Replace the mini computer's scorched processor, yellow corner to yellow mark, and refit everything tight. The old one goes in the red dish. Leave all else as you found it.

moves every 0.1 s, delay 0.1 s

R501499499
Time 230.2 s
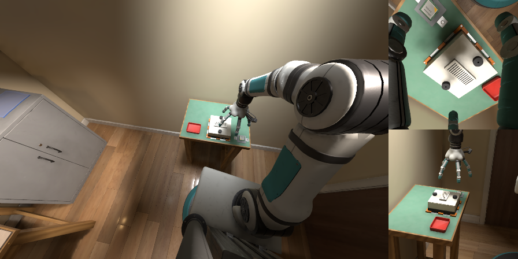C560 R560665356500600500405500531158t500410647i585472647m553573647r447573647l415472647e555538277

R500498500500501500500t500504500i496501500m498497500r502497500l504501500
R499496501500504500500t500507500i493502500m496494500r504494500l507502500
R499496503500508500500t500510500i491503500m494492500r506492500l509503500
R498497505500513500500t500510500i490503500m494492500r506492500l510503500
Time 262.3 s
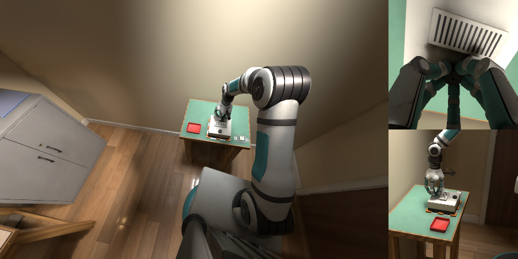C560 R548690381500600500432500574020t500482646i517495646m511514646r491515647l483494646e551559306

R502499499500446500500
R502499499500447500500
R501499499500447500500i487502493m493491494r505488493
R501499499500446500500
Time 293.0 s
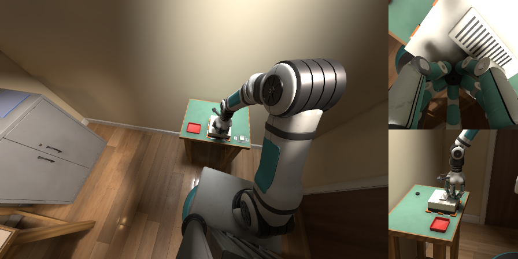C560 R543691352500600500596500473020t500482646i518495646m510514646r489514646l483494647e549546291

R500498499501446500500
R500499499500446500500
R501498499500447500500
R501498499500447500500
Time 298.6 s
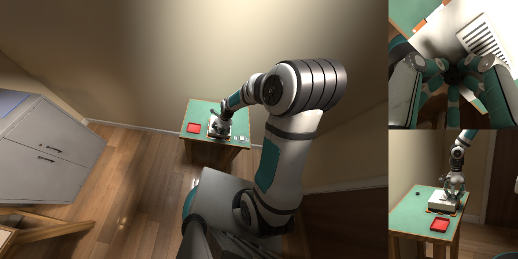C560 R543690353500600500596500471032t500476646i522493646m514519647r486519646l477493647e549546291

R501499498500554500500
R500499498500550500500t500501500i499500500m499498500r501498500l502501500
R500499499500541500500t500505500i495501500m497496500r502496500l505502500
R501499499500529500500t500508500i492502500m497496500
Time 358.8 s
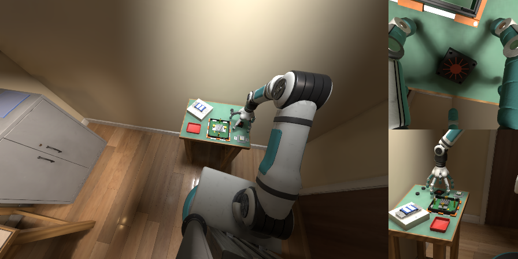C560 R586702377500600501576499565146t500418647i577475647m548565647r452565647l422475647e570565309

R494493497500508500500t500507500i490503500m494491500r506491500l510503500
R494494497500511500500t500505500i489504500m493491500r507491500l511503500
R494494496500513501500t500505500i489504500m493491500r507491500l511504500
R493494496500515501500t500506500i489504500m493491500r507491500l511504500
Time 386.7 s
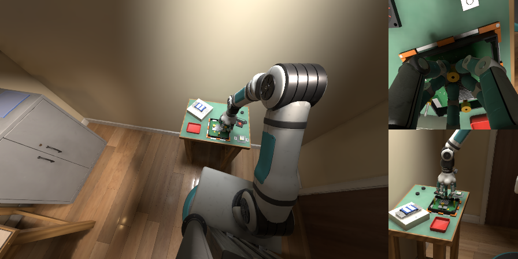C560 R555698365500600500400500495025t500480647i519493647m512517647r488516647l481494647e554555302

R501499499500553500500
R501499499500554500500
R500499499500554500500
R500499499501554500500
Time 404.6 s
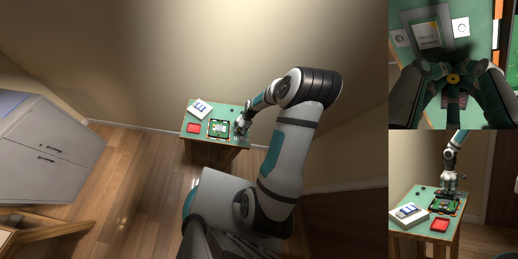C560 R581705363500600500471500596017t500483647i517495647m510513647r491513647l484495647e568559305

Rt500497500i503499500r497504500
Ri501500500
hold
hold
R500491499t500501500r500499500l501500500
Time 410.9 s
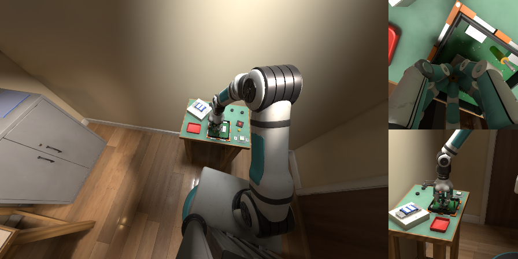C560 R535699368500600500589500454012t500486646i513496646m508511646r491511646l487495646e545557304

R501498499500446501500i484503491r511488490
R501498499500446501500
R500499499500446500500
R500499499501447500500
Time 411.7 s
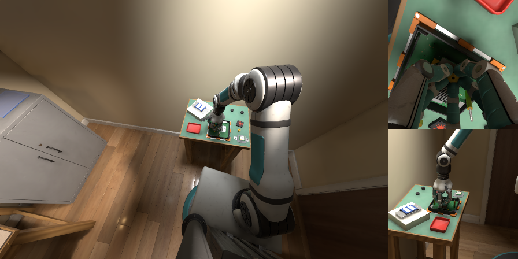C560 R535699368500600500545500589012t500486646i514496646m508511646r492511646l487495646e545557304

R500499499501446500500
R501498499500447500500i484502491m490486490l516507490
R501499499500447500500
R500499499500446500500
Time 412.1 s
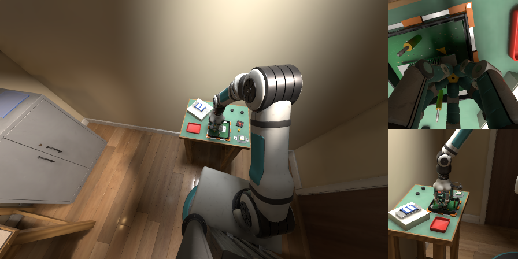C560 R535698368500600500469500595012t500486646i514496646m508511646r492511646l487495646e545557304

R500498499500446500500
R500499499500446500500
R501499499501447500500l517503490
R501499499501447500500i485505491m487488490r509487491
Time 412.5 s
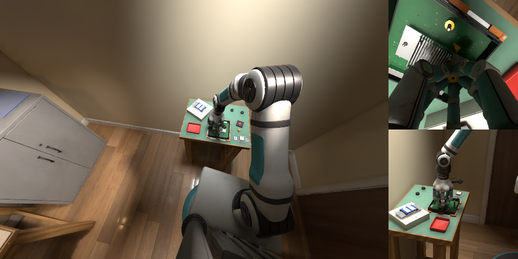C560 R535699368500600500410500545012t500486646i513494646m510510646r493512646l486497646e545557304

R500499499500446500500
R500499499500446500500
R500499499500446500500
R500499499500446500500
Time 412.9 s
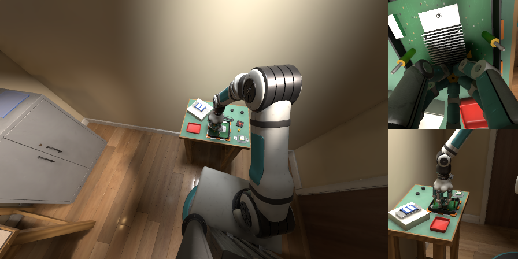C560 R535699368500600500403500477012t500486646i513494646m509510646r492512646l486496646e545557304

R501499499500447500500i485505490m487488489l517502490
R501499499500447501500t500511494i486505492m488489491r508488492l515502492
R500499499501454501500t500505497i494502496m495495496r504494496l507501496
R500499499501464500500t500499500i500499500m501499500r501500500l500501500
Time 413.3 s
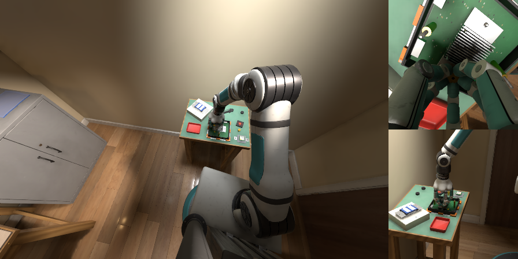C560 R535698368500600500456500410013t500486646i513496646m508511646r491511646l487495646e545557304

R500498499500478500500i500498500m502499500r501501500l499502500
R501497499500491500500t500499500i500498500m501500500l499501500
R501497499m501500499r500501499l499501499
Rt500498499i501499499m501501499r499502499l498500499
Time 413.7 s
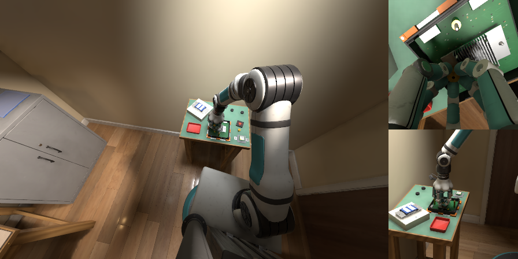C560 R535698368500600500490500401016t500484647i515495647m510512647r491513647l485495647e545557304

Rt500497499i503498499m502503499r498503499l496499499
Rt500497500i503498499
Ri502499500
R501498499500508500500i501500501r499501501l499499501
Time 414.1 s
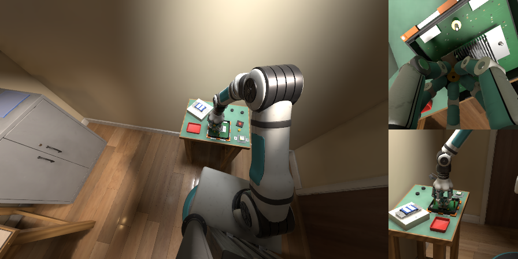C560 R535698368500600500490500401021t500481646i517493645m511514646r489515646l482495646e545557303

R501498499500520500500t500499500i501501501m500501501
R501499499500534500500
R501499499500545500500
R501499499500552500500
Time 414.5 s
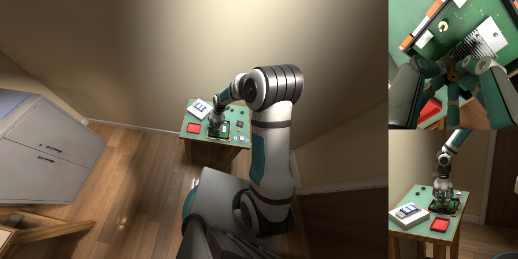C560 R536698368500600500463500407024t500480646i519494646m512516647r488516646l481494647e545557303

R500499499500554500500
R500499499500554500500
R500499499500553500500
R501499499500553500500
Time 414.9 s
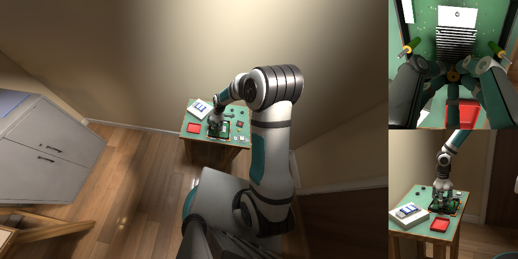C560 R535698368500600500413500451025t500480646i519494646m512516647r488516647l481494647e545557303

R501499499500554500500
R501499499500554500500
R500499499500553500500
R500499499500553500500
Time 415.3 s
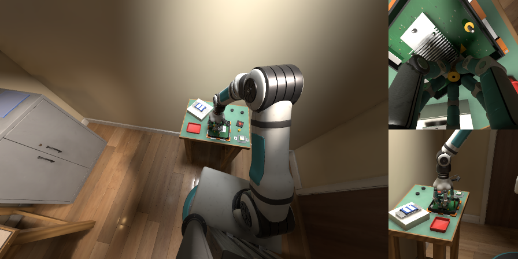C560 R536698368500600500407500536025t500480646i519494646m512516647r488516647l481494647e545557303

R501499499500554500500
R501498499500554500500
R501498499500554500500
R500499499501554500500
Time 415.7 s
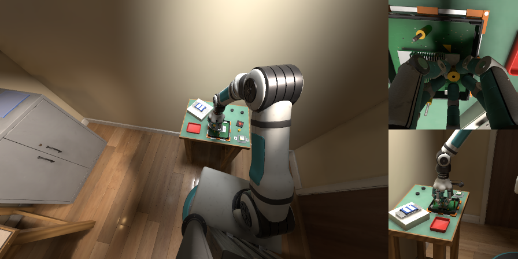C560 R536698368500600500460500592025t500480646i519494646m512516647r488516647l481494647e545557303

R500499499501553500500
R501499499500553500500
R501499499500554501500
R501499499500554501500
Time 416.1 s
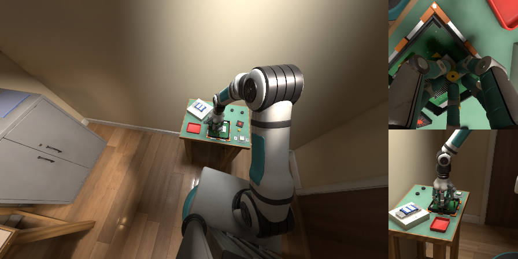C560 R535698369500600500527500596025t500480646i519494646m512516647r488516647l481494647e545557303

R501499498500554500500
R500499498500553500500
R500499499500553500500
R501499499500554500500
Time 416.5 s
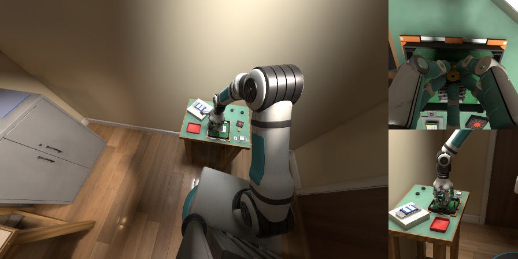C560 R536698368500600500592500539025t500480646i519494646m512516647r488516647l481494647e545557303

R501499499500554500500
R500499499500553500500
R500499499500553500500
R501500499500554500500
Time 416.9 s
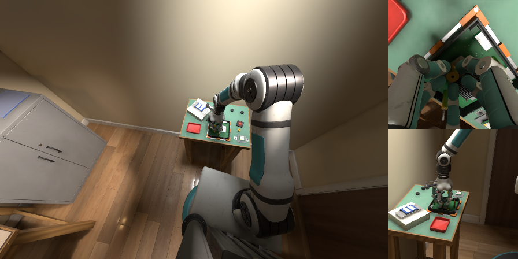C560 R536698369500600500593500463025t500480646i519494646m512516647r488516647l481494647e545557303

R501500499500549500500
R501500499500539500500
R500500499500526500500t500503500i498501500m498497500r502498500l503501500
R500500499500512500500t500505500i496501500m497496500r503496500l505502500
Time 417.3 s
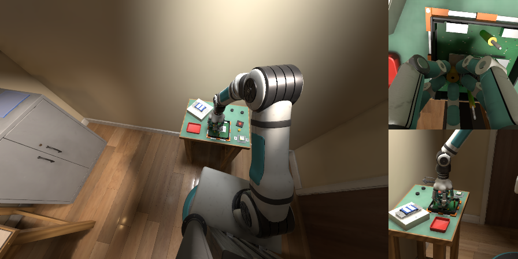C560 R536698369500600500547500412025t500480646i519494646m512516647r488516647l481494647e545557304

Rm496496500
Rt500505500i495501500m496495500r503496500l505502500
R501499498501495500500t500505500i496502500m496495500r500499500l506502500
R501499499501484500500t500499500i495502500m499499499l501500499
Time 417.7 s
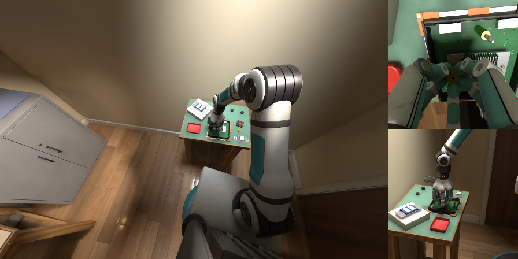C560 R535698369500600500537500407017t500484646i516495646m509513647r490514647l485495647e545557304

R501500499500471500500t500502498i497501498m497496497r503496497l505502497
R501500499500458500500t500506496i493502495m495491494r507492495l509504494
R500500498500450500500t500510495i489503493m493488492r509489493l514506492
R500499498500447500500i489503493m493488492r509489493
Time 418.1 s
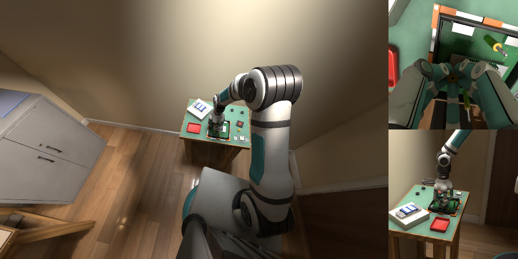C560 R536698369500600500570500429014t500485646i514496647m508512647r490513647l485495647e545557304

R501499499500446500500
R501499499500446500500
R501499499500446500500r507490494
R501499499500446500500i488502494l513507492
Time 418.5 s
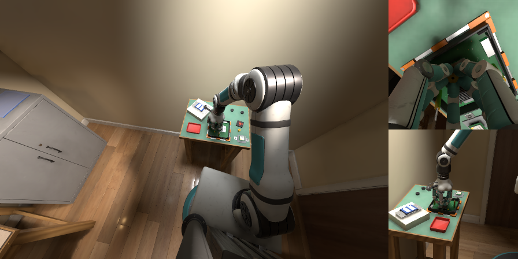C560 R536698368500600500600500499013t500486646i514496646m508511647r492512646l486495647e545557304

R501499499500446500500
R501499499500447501500
R501499499500447501500
R501499499501446500500
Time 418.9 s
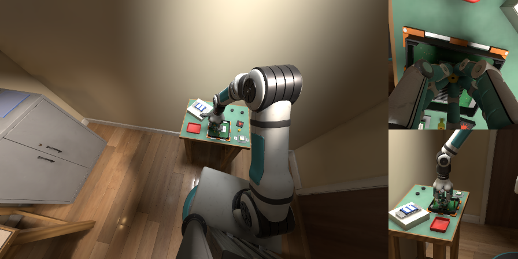C560 R536698368500600500571500570013t500485646i514495646m508511647r492512647l486495647e545557304

R501499499501446500500
R501499499500446500500
R501499499500446500500
R501499499500447500500
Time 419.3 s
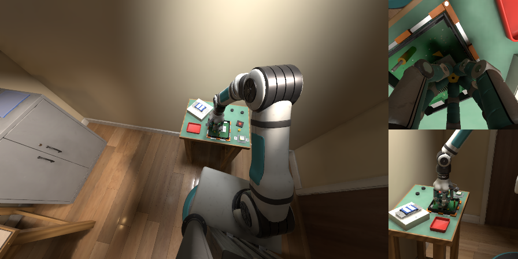C560 R536698368500600500500500600013t500485646i514495646m509511647r492512647l487495647e545557304

R501499499500447500500
R501499499501446500500
R501499499501446500500
R501499499500446500500
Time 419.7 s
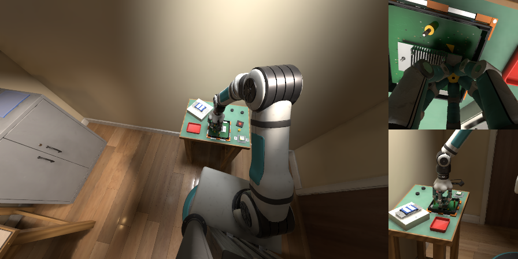C560 R536698368500600500429500571013t500486646i514495646m509511647r492512647l487495647e545557304

R501499499500446500500
R501499499500447500500
R501499499501447500500
R500499499501446500500
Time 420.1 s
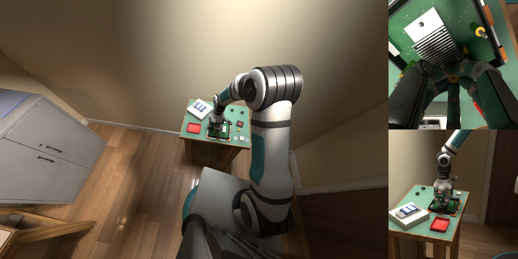C560 R536698368500600500400500500013t500486646i514495646m509511647r492512647l487496647e545557304

R500499499500446500500i487503492m492489493r506489493
R501499499500446500500
R501499499501447500500
R501499499501449500500t500506497i491502495m494492495r505492495l509504495
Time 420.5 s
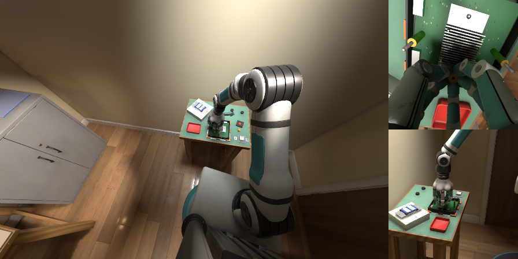C560 R536698368500600500430499429013t500486646i513495646m509512647r491512647l487496647e545557304

R500499499500458500500t500502499i498500499m498497499r502498499l503501499
R500499499500469500500t500499500i501500500m501500500r501500500l499500500
R501498499500483500500m501500500r500501500
R501497499t500499500i501500500m501500500
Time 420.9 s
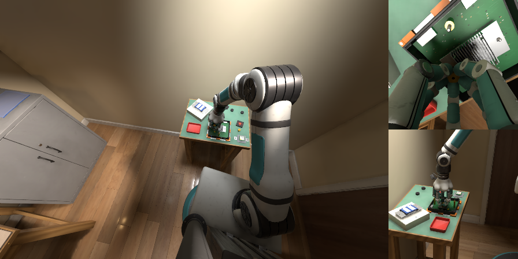C560 R535698368500600500484500401015t500485647i515495646m509512648r491513647l486495647e545557304

Rm501501499r499501499l499500499
Rt500497499i503499499m502503499r498502499l497499499
Rt500496499i504498499m503503499r497503499l496499499
Rt500497500i503499500m502503500r498503500
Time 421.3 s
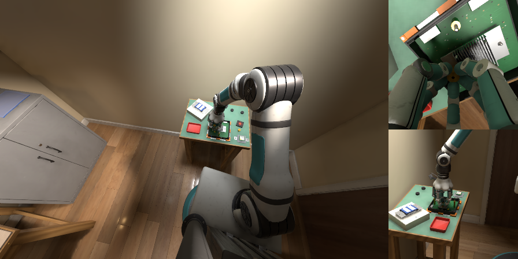C560 R536698368500600500489500401017t500484647i516495647m510513647r490514647l484495647e545557303

R500499499500503500500r499502500
R500499499500513500500
R500499499500525500500t500499500
R501499499500539500500
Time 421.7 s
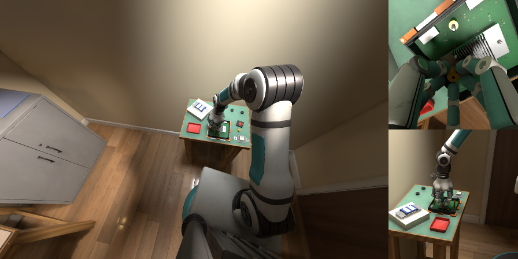C560 R536698368500600500481500402024t500481646i519494646m512516647r488517646l481494646e545557303

R501499498500548500500r500499500
R501499498500552500500
R500498499500554500500
R500498499500554500500
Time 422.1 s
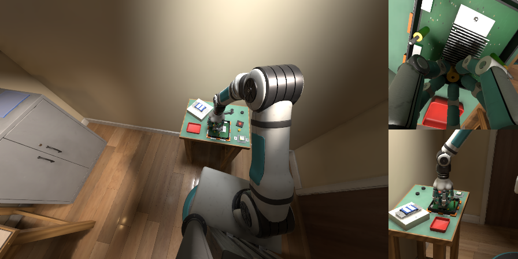C560 R536698368500600500426499433025t500480646i519494646m512516647r488516646l481494646e545557303

R501499499500553500500
R501499499500553500500
R501499499500554500500
R500499499500554500500
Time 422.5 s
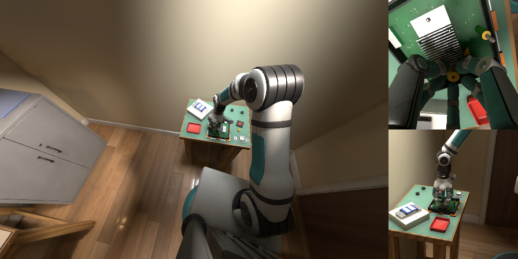C560 R536698368499600500400499506025t500480646i519494646m512516647r488516646l481494646e545557303

R500499499500554500500
R500499499500553500500
R501499499500553500500
R501499499500554500500
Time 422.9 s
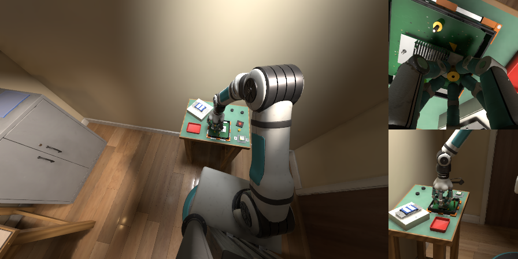C560 R535698368500600500434500575025t500480646i519494646m512516647r488516646l481494646e545557303

R501499499500554500500
R500499498500554500500
R500499498500553501500
R501499499500553501500
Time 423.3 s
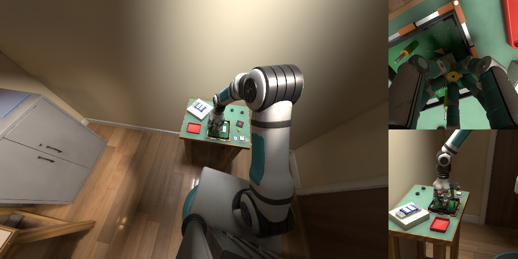C560 R536698368500600500507500600025t500480646i519494646m512516647r488516646l481494646e545557303

R501499499500554500500
R501499499500554500500
R500499499500553500500
R501499499500553500500
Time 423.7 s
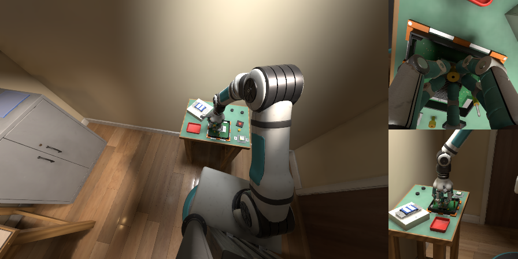C560 R535698368500600500569500573025t500480646i519494646m512516647r488516646l481494646e545557303

R501499499500554500500
R501499499500554500500
R500499499500554500500
R500499499500553500500
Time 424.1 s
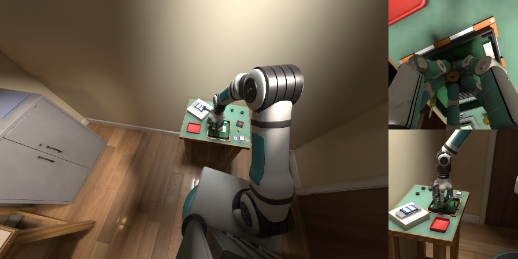C560 R536698368500600500600500493025t500480646i519494646m512516647r488516646l481494646e545557303

R500499499500553500500
R501499499500553500500
R501500499500546500500
R501501499500535500500m499499500
